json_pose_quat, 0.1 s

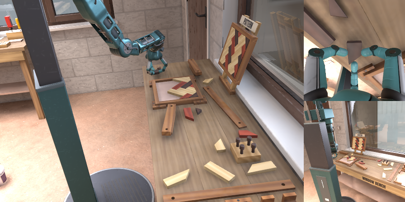R 465 257 823, 0 0 -100, 5 -100 0, 36, tips 0 -27 137, 24 14 136, -21 12 135. Base. Camera -100 -1170 1479, 30 82 -48, 92 -39 -10
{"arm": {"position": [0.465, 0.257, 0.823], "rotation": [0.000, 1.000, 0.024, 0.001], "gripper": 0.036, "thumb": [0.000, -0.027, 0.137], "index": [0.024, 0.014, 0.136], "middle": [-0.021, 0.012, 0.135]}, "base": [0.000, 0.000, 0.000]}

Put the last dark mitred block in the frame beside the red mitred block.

{"arm": {"position": [0.460, 0.232, 0.854], "rotation": [0.000, 1.000, 0.022, 0.001], "gripper": 0.021, "thumb": [0.000, -0.024, 0.135], "index": [0.021, 0.012, 0.135]}}
